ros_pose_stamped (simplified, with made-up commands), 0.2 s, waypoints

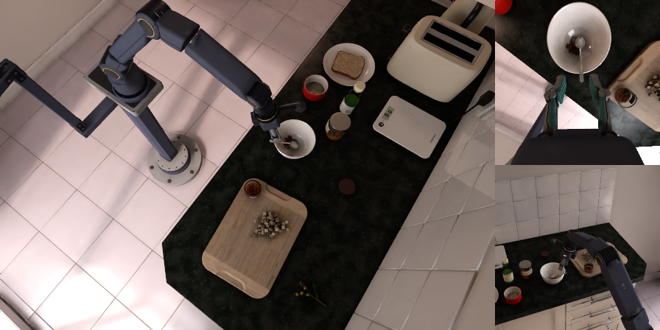R 641 124 153, 18 17 -97, 70 -72 0, 42. Camera 821 -250 1029, -20 25 -95, 81 58 -2
pose: {position: {x: 0.6411, y: 0.1238, z: 0.1535}, orientation: {x: -0.919, y: -0.373, z: -0.118, w: 0.046}}
gripper: {position: 0.0416}

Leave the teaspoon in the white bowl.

pose: {position: {x: 0.6134, y: 0.1215, z: 0.1820}, orientation: {x: -0.919, y: -0.374, z: -0.117, w: 0.047}}
gripper: {position: 0.0603}
